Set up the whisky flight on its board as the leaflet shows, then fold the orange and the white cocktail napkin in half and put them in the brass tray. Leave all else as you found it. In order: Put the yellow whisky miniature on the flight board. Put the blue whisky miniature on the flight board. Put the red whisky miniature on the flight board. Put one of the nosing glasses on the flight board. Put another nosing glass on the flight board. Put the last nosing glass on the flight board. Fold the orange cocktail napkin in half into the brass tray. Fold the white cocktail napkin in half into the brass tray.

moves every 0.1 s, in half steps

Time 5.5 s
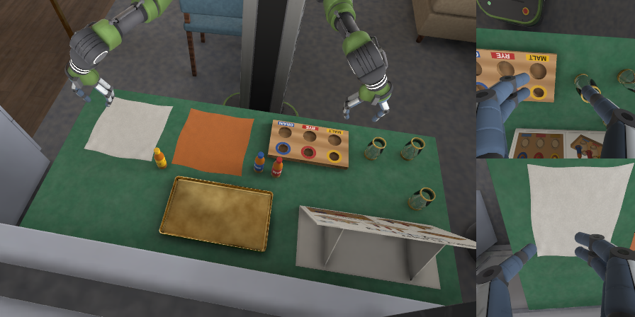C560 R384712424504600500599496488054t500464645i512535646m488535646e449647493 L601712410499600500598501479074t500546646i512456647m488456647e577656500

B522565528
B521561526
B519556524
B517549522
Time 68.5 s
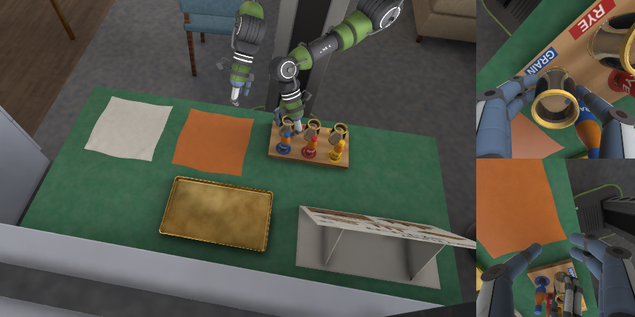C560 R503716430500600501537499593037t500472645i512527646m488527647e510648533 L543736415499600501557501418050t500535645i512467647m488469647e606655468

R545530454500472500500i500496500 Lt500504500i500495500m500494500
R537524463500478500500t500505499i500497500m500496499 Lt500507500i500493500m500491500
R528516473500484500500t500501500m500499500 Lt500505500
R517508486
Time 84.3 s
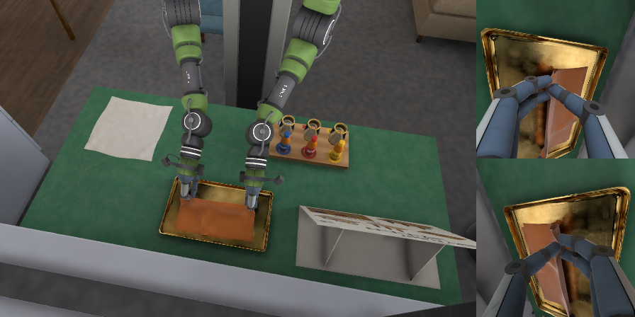C560 R461738349490591460520541589000t500499644i512511646m488511646e458654463 L510738340495591459488459410000t500499643i512487646m488487645e553654446

R506536540494500501500 L507536542494500501500
R503522526496500500500 L505522525
R501510511
hold
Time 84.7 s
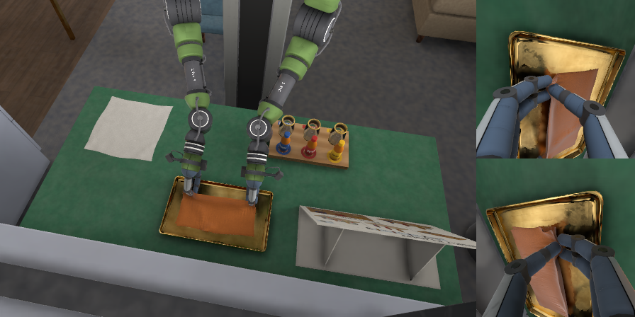C560 R462743354490590457520544587000t500499644i512511646m488511645e458654466 L511743345495590456489456411000t500499643i512487646m488487645e554655448

L501500502
hold
hold
hold
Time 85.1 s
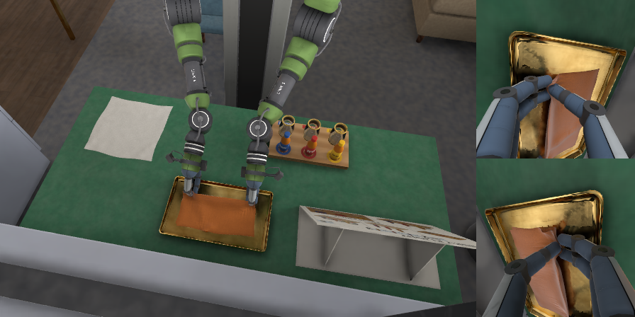C560 R462743354490590457520544587000t500499644i512511646m488511645e458654466 L511743345495590457489456411000t500499643i512487646m488487645e554655448

R499496503
hold
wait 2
R499498503 Lt500493496
R499496503t500502498i500496498m500497499 L501496502t500500499i500503499m500503499
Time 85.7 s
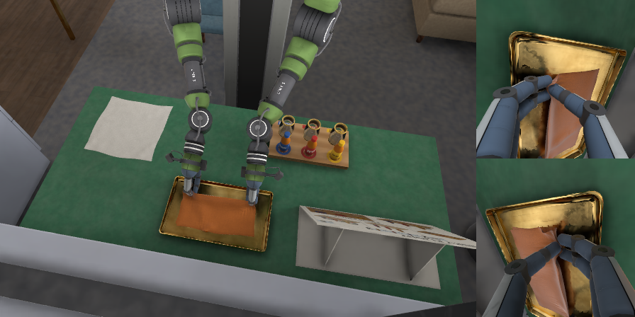C560 R462743354490590457520544587000t500499644i512511646m488511645e458655466 L511743345495590457489456411000t500499643i512487646m488487645e554655448

R499494503t500488501i500505500m500506501 L501494502t500515501i500496500m500496500
R500492504t500478501i500512500m500512501 L501490502t500522502i500490501m500491501
R502482508t500477502i500513501m500513501 L501482506t500524502m500489501
R503468514t500485501m500508501 L501470513t500515502m500492501
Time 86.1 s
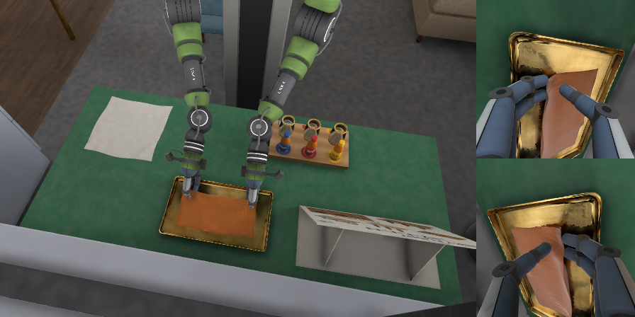C560 R462742355490590457520544588021t500481645i512519646m488520646e458655467 L511742346495590457489456411020t500518645i512480646m488480646e554655449

R505450518t500494500 L502452520
R505438525502500499500m500501500 L503438526
R503430535508500498500 L503428535509498500500
R501430547519500496500 L501428547517498497500
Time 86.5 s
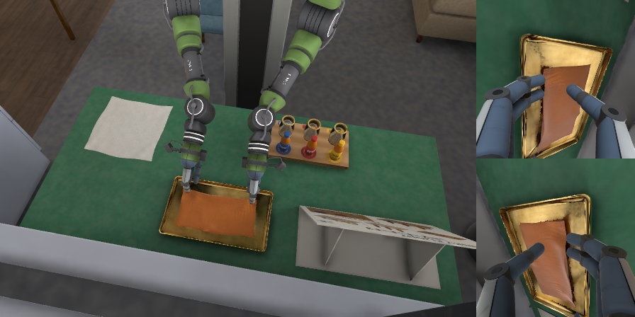C560 R462732358490590459521543588031t500475645i512523647m488523647e457656476 L512732349495590457489457410031t500524646i512477646m488476646e559656457

R499438560528500493500 L499438560529500498500
R496452571536500491500 L496452571537502496500
R494464579540500489500 L493464577541502495500
R493474582541498491500 L493472582543502494500
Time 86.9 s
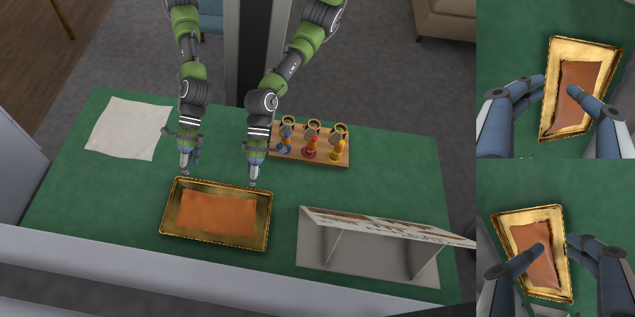C560 R462723370494597476523524594031t500475645i512524647m488523647e455656484 L511723361497597475488475404031t500524646i512477646m488476646e562656462

R493480577538498490500 L494478579539502496500
R493484570533500493500 L494484572535500497500
R494486556527500494500 L497488557526500497500
R496490541519500496500 L497492540520500498500
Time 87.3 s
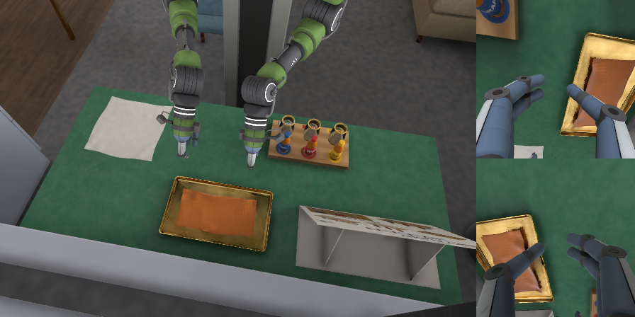C560 R461720383499600496523504597031t500475645i512524647m488523647e455656488 L510720374499600496488496401031t500524646i512477646m488476646e563656464

R499494523 L499494523
R500498512506500499500
L500500504502500499500
hold
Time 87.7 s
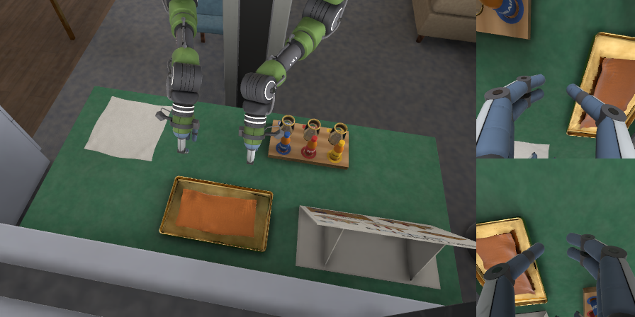C560 R461719386501600502523498597031t500475645i512524647m488523647e455656488 L510719377500600501487501401031t500524646i512477646m488476646e563656464

L500500500
hold
hold
L501498502 B500498500
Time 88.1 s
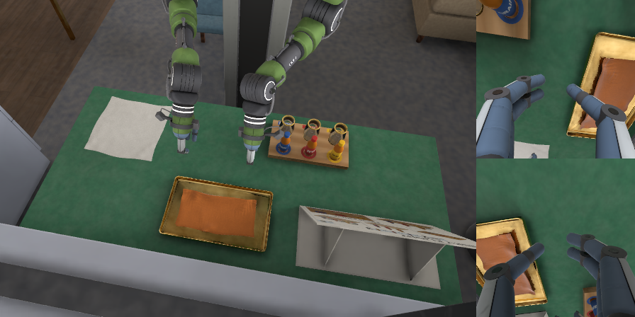C560 R460719386501600502523498597031t500475645i512524647m488523647e455656488 L510720377500600501487501401031t500524646i512477646m488476646e563656463

B498491500
B494481499
B491471499
B489461498
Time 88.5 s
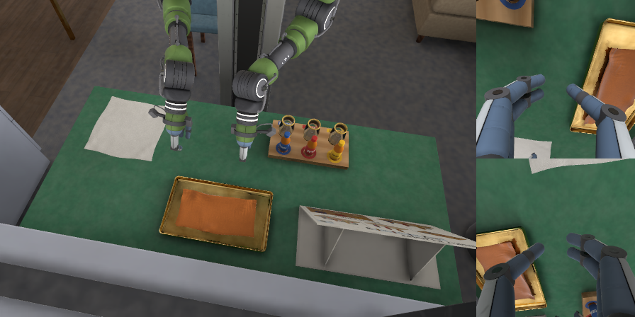C560 R453719390500600502523498597031t500475645i512524647m488523647e448656491 L503720380500600501487501401031t500524646i512477646m488476646e557656467

B487453498
B484446498
B483442498
B482438498
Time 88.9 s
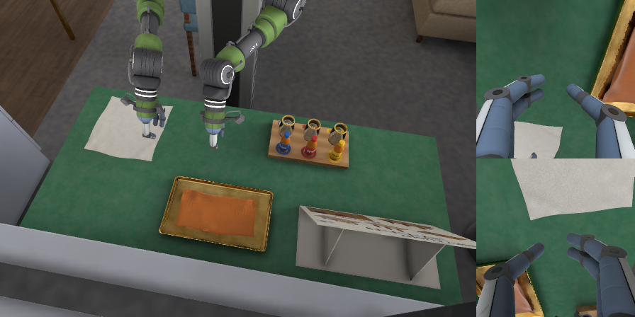C560 R430719401501600502524498597031t500475645i512524647m488523647e428656502 L479719392500600501487501401031t500524646i512477646m488476646e536656477

B482436498
B481434498
B481435497
B482438497
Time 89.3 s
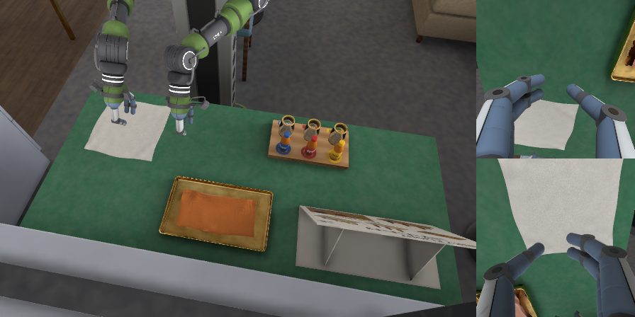C560 R404720415501600502524498597031t500475645i512524647m488523647e403656515 L453719405500600501486501401031t500524646i512477646m488476646e511656489

B483443498
B485448498
B487455498
R506498499 B489463498
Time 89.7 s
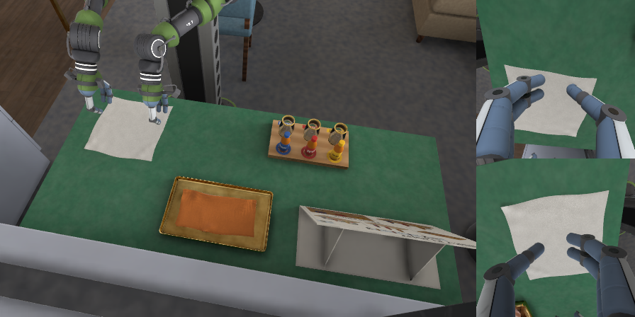C560 R383720425501600502525498597031t500475645i512524647m488523647e382656526 L433719415500600501485501401031t500524646i512477646m488476646e490656499

B492472499
B495482500
hold
hold
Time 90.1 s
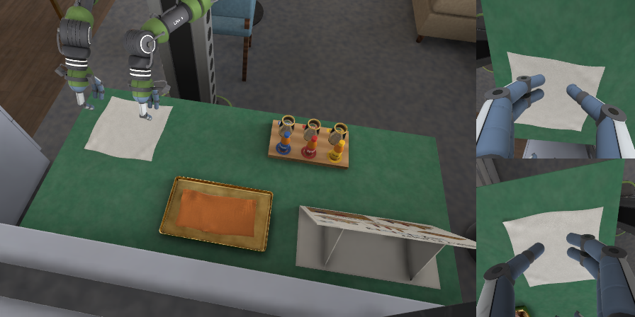C560 R377719429501600502525498597031t500475645i512524647m488523647e374656530 L427719418501600501485501401031t500524646i512477646m488476646e482656504

hold
hold
hold
hold
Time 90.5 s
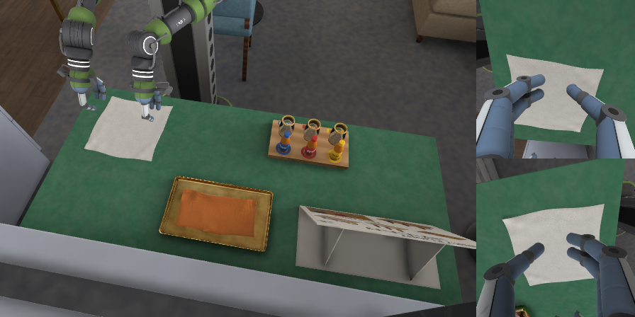C560 R379719428500600502525498597031t500475645i512524647m488523647e375656530 L428720418500600501485501401031t500524646i512477646m488476646e482656503

hold
hold
hold
hold
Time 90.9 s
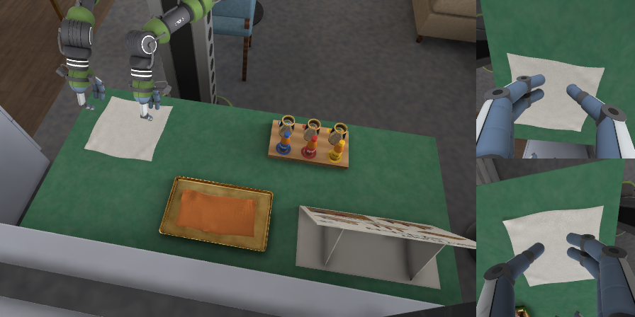C560 R378719428501600502525498597031t500475645i512524647m488523647e374656530 L427719418500600501485501401031t500524646i512477646m488476646e482656503

R500516500 L500516500
R497536502 L496536500
R491562500 L491562500
R488582500 L487582498500502500500
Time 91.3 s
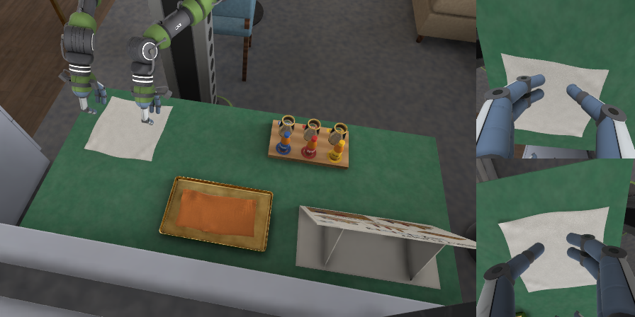C560 R377727428501600502525498597031t500475645i512524647m488523647e374656529 L427727418500600501485501401031t500524646i512477646m488476646e481656502

R488592500498502501500 L489592497
R491592500 L489592497
R496578500 L493578499
R497560502 L497560502
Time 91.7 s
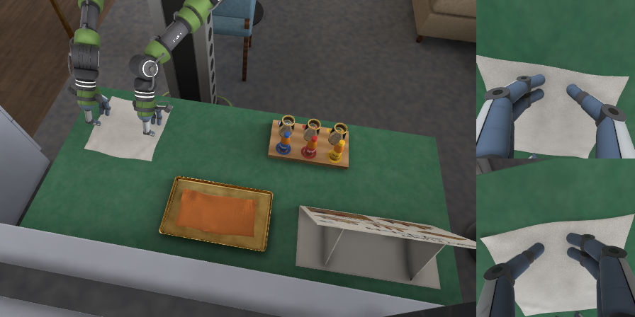C560 R375742428500600502526498597031t500475645i512524647m488523647e375656525 L425742417500600502484502401031t500524646i512477646m488476646e478656498

R499540503 L499540503
R501526502 L501526502
R501514502
L502508503t500501500
